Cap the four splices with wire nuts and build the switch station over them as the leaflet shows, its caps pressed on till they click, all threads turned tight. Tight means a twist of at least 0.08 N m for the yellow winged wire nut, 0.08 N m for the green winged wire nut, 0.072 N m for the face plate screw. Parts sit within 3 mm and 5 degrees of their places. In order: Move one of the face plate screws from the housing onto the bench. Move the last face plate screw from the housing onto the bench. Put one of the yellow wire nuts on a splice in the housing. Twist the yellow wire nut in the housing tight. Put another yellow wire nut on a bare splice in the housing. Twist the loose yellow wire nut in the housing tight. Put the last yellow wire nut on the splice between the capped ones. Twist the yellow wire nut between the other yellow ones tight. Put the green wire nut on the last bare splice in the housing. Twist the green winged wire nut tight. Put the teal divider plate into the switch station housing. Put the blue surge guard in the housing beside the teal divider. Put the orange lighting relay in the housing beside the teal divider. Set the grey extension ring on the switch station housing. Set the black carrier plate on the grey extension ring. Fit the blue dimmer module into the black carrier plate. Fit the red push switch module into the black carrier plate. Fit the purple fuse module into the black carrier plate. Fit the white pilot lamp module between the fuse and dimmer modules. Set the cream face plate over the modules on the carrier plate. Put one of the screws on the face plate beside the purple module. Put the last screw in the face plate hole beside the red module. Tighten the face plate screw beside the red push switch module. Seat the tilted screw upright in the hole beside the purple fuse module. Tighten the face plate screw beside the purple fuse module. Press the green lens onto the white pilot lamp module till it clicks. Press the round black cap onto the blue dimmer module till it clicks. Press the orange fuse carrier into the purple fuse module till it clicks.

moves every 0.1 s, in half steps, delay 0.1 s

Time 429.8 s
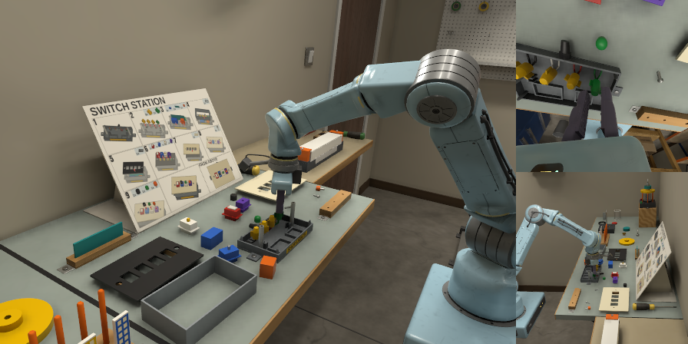C520 R518600456499600500508500600018e575519404

R492502499500420500500
R490500501500400502500
R490500497502390500500
R492500495502384500500
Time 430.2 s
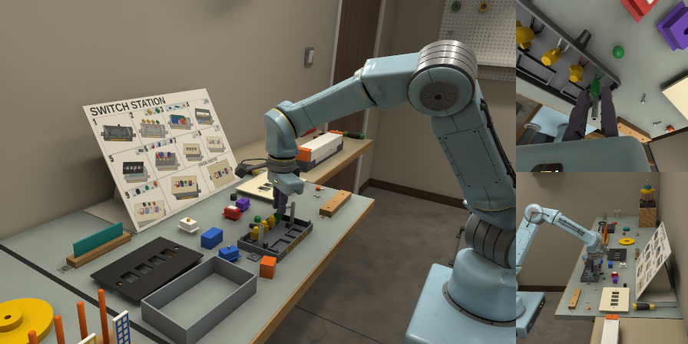C520 R516600455499600500443500582018e578515413

R495500493500384500500
R495500493500386500500
R497500490502386500500
R499500490502382500500
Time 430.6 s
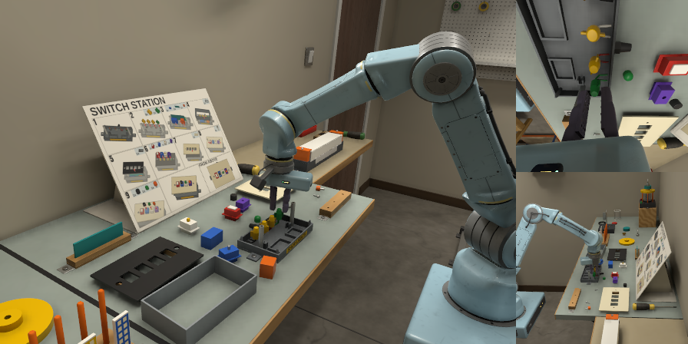C520 R515600454499600500400499509018e581511422

R503500490500382500500
R503500492500384500500e512490525
R505500492500386500500e512492521
R507500493502384500500
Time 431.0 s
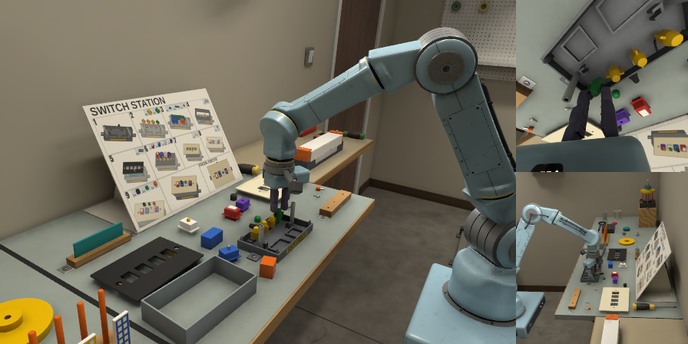C520 R516600452499600499429499429018e584509428

R508500497502386502500
R508500497500386500500
R508500499500388500500
R508500501502390500500
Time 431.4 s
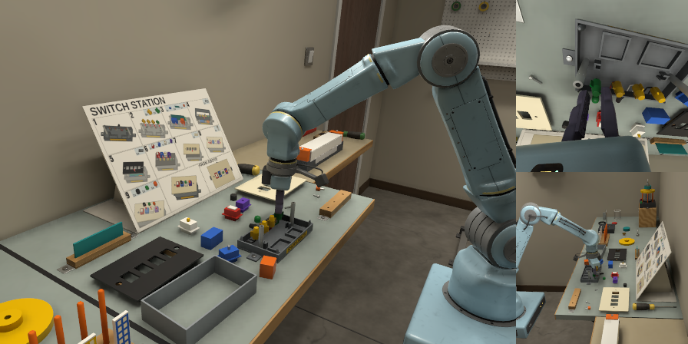C520 R518600451499600499507499400018e587508434

R510500503502390500500
R508500505500390500500
R507500507500392500500
R505500507500392500500
